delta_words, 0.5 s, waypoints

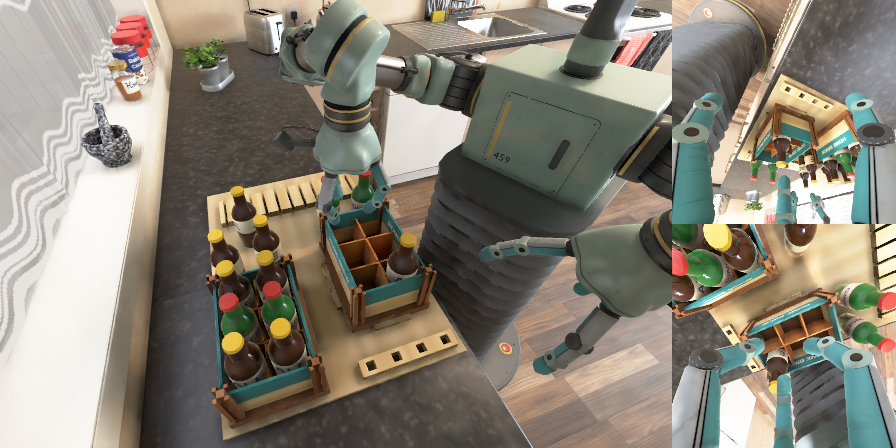R 11 354 386, 0 100 1, 58 -1 81, 52, tips 0 -34 147, 29 17 147, -29 17 147. L 256 365 213, -24 94 23, -27 17 -95, 142, tips 0 82 147, 71 -41 147, -71 -40 147. Base. Camera 607, -1 72 69, 100 2 0

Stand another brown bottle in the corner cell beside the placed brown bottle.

R left 137 down 9 away 38 tipnear 1 cw 18 open 1t500500500i501500500m500500500 L right 0t500500500i501500500m500500500 B500500500
